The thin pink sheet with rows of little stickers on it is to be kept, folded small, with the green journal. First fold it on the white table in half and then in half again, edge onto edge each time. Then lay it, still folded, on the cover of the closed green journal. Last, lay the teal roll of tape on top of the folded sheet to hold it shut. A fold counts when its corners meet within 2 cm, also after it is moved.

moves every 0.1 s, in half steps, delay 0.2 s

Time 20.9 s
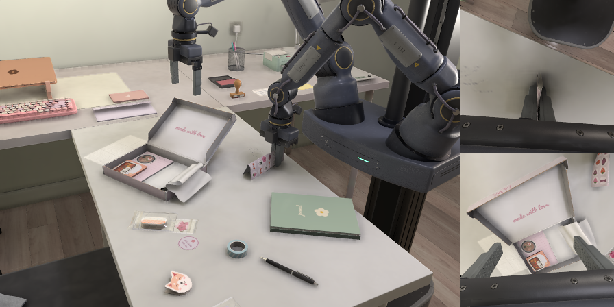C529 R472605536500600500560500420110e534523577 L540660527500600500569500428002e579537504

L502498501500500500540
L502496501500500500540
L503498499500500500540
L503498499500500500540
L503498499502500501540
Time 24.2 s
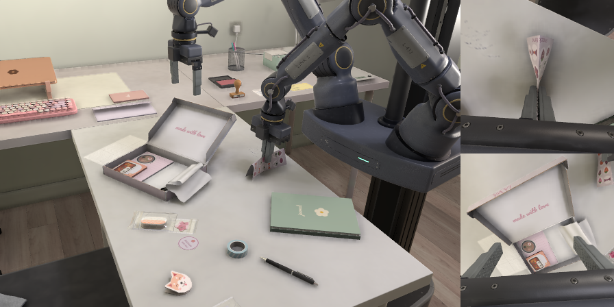C529 R472605536500600500560500420110e534523577 L532653518491599509569513428002e582533489

L508504495537500537500
L506506496537500537500
L503506497536500535500
L503506497531500531534
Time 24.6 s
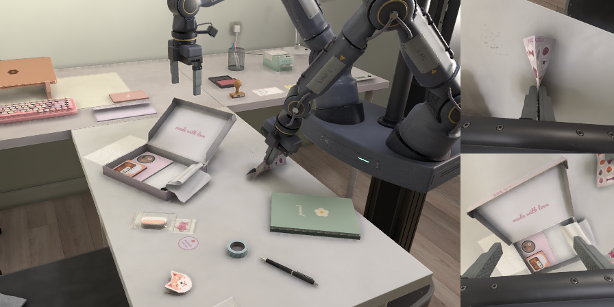C529 R472605536500600500560500420110e534523577 L533653517468589533561546436002e585537467

L505504498523500524500
L504502501515500516500
hold
hold
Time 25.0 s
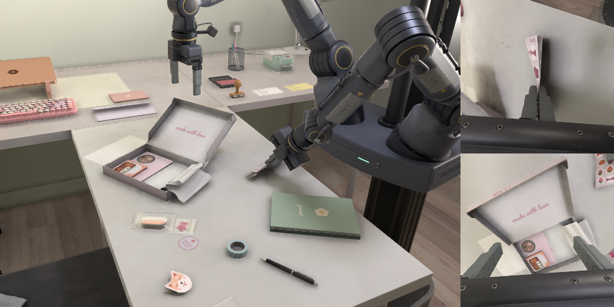C529 R472605536500600500560500420110e534523577 L534654516452573549550569447013e588550447

hold
hold
hold
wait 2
L510494491
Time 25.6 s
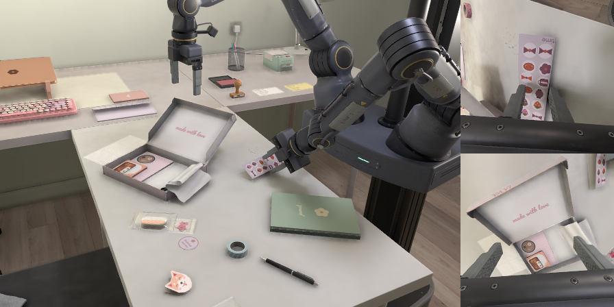C529 R472605536500600500560500420110e534523577 L533655516451571551549570449036e588550447

L517490483500502500540
L520486480494506500540
L519482484484514498540
L516480491470528495540
L511478493460538494540
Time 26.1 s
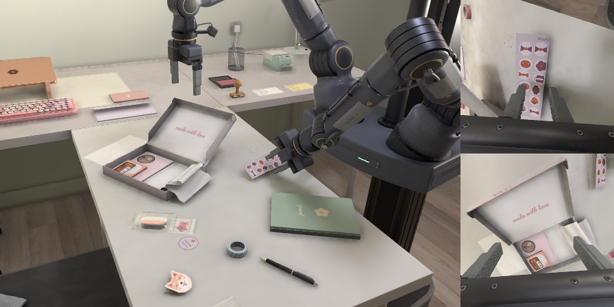C529 R472605536500600500560500420110e534523577 L536653513453573550548569445036e592546446

L508476495453542493540
L507478492453544493540
L506480496457548495530e497470548
L503486499462552494500e491492524
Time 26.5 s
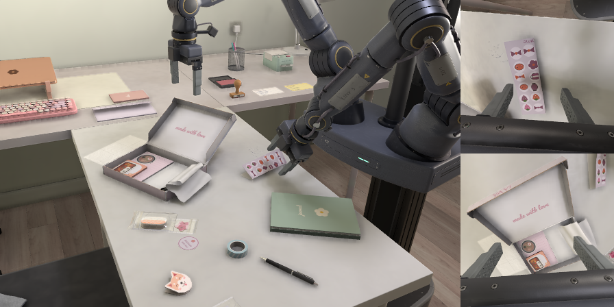C529 R472605536500600500560500420110e534523577 L538648511467587538532547418087e593534460

L498490506468556494500e483510511
L495496509474560495500e477520504
L494498511477562494500e473524503
L494496511477562494500
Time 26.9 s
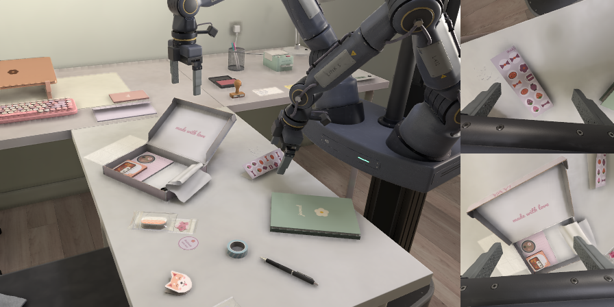C529 R472605536500600500560500420110e534523577 L538646512482596524498524403110e590534463

L494496511479560494500
L493496508479560494500
L493496506478556496500
L493496508480552497500
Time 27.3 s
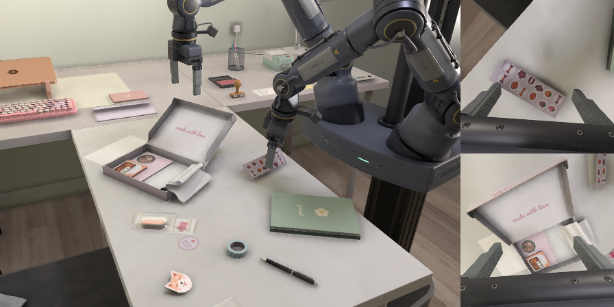C529 R472605536500600500560500420110e534523577 L536645514495599513457510410110e584539466

L496498505484540496500
L497498501491526497500
hold
L502498501
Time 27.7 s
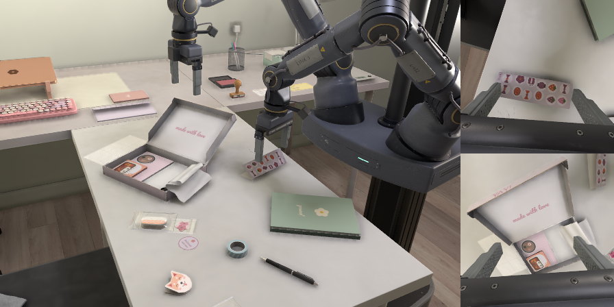C529 R472605536500600500560500420110e534523577 L535645515500600501430501429110e581541470

L504500501499500502500
hold
hold
L502510501
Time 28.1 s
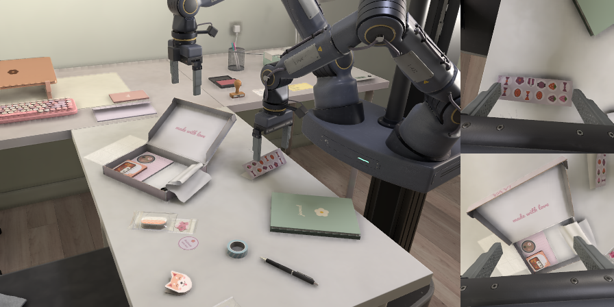C529 R472605536500600500560500420110e534523577 L535645515500600500428500431110e580540471

L502524505
L502540507
L502544507
L502540505
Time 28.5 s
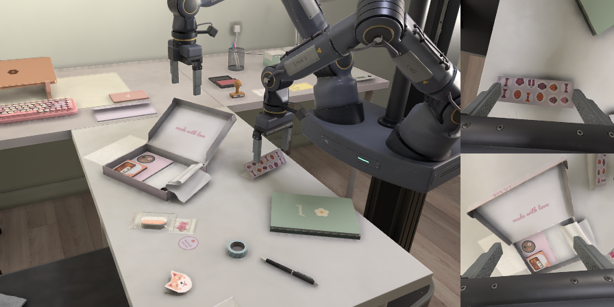C529 R472605536500600500560500420110e534523577 L535648516500600500428500431110e578543472

L503530503
L503526499
L503524499
L503524499
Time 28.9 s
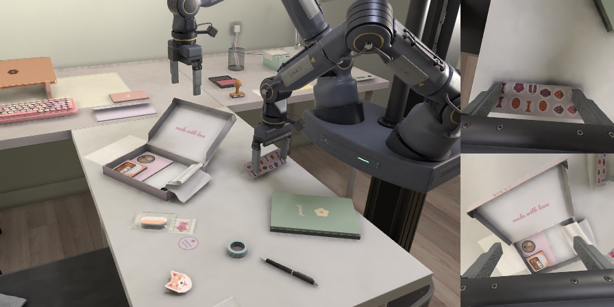C529 R472605536500600500560500420110e534523577 L535656517500600500428500431110e575546474

L502520501
L502512501
hold
hold
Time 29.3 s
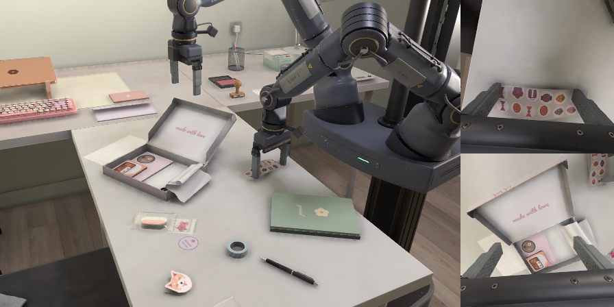C529 R472605536500600500560500420110e534523577 L535661517500600500428500431110e574548474

L503506499500500500490
L503506499500500500490
L503506499500500500490
hold
L504504500498498499490
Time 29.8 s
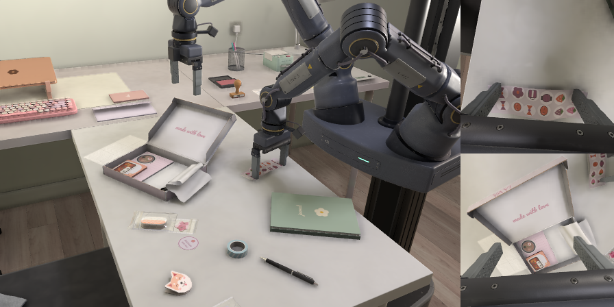C529 R472605536500600500560500420110e534523577 L534661517500600500428500431102e574549474

L504502500498498499490e498506495
L504500500500500500490e498506493
L503496497500500500490
L503494499500500500490
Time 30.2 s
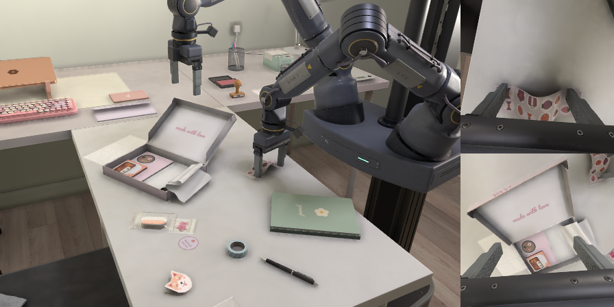C529 R471605536500600500560500420110e534523577 L535661517500600500428500430082e574549474

L503494499500500500490
L502492501500500500490
L502492501500500500490
L502490501500500500490
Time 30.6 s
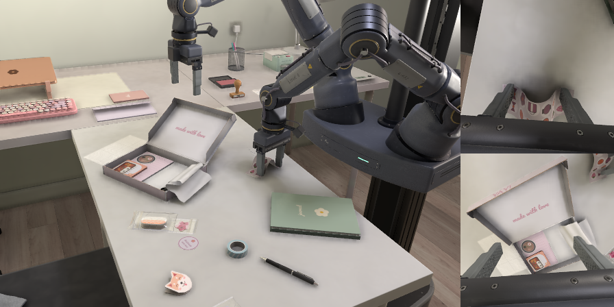C529 R472605536500600500560500420110e534523577 L535660516500600500428500430063e574548473

L503490499500500500490
L503490499500500500490
L503492499500500500490
L502490501500500500490
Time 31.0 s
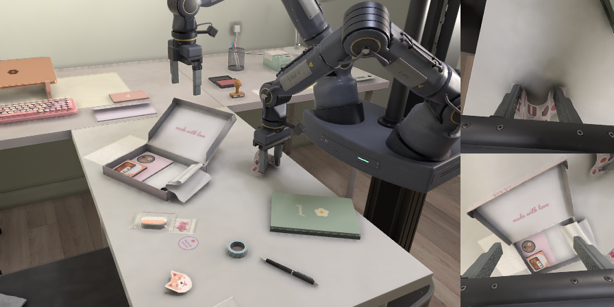C529 R472605536500600500560500420110e534523577 L535658517500600500428500430043e575547473

L502490501500500500490
L502490501499500502490
L503490499499500502490
L503492499500500500490
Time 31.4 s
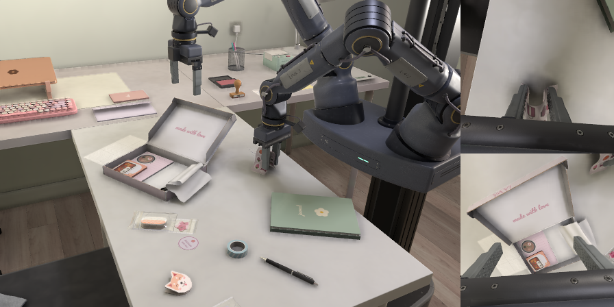C529 R472605536500600500560500420110e534523577 L535656517500600500428500430023e575546473

L503496499500500500490
L502496501500500500493
L502496501500500500494
hold
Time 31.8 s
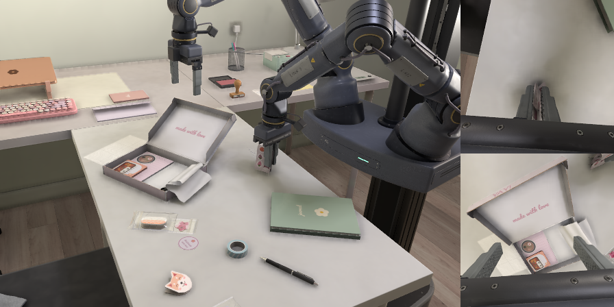C529 R472605536500600500560500420110e534523577 L535655517500600500428500430004e576546473

L503498499
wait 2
L503498499500500500540
L503496499500500500540
L502496501500500500540
L502498501500500500540
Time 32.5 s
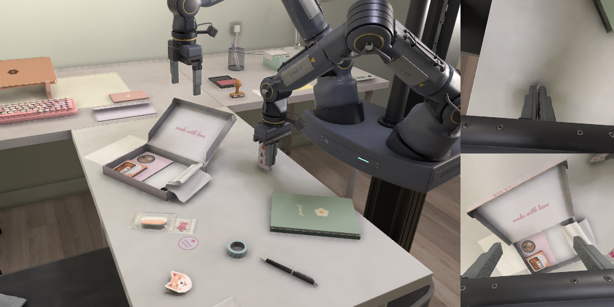C529 R472605536500600500560500420110e534523577 L535654516500600500428500430002e576545473

L502500501500500500540
L503500499500500500540
L503498499500500500540
L503498499500500500527
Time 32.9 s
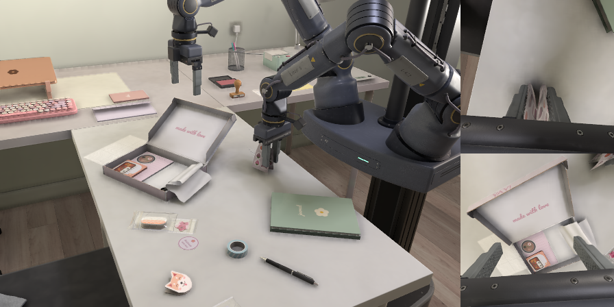C529 R472605536500600500560500420110e534523577 L535654517500600500428500430043e576546473

hold
hold
hold
hold
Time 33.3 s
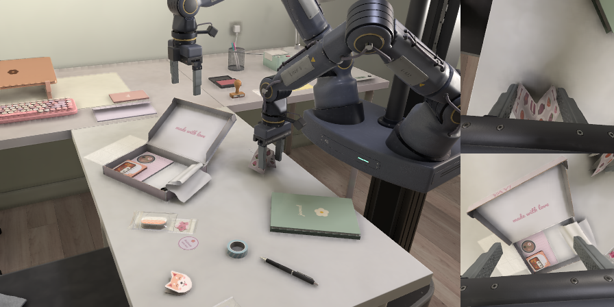C529 R472605536500600500560500420110e534523577 L535654517501600500428500430070e576546473

L498494506
L491488512
L483478522
L478474526499500502460
L481476523499500502460
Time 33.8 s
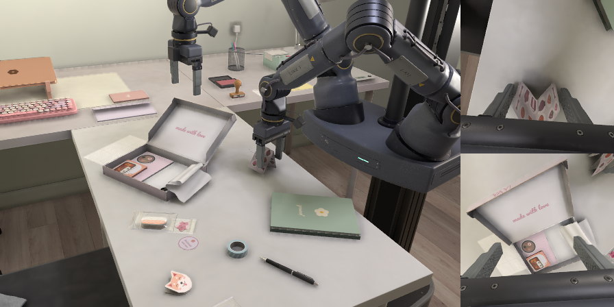C529 R472605536500600500560500420110e534523577 L533653518501600500428500430070e576546474

L486482516500500500460
hold
L499496502502500501460
L502498501502500501460
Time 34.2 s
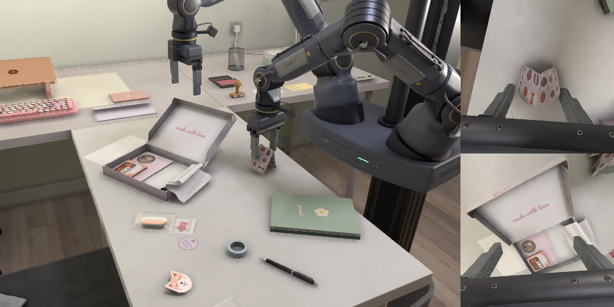C529 R472605536500600500560500420110e534523577 L529649522500600500428500430060e575546477

L503498499500500500490
L503500499500500500490
L503500499499500502493
L502498501500500500494
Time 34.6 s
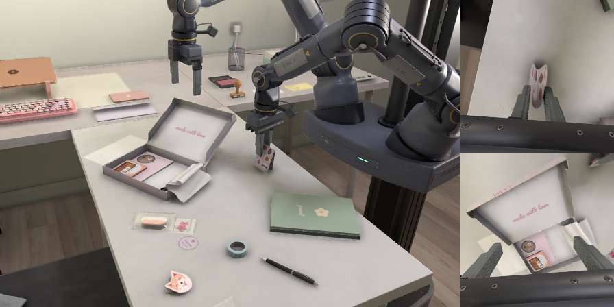C529 R472605536500600500560500420110e534523577 L529649522500600500428500430013e575546477

L502498501500500500494
L502498501500500500495
hold
L501498498503500497500
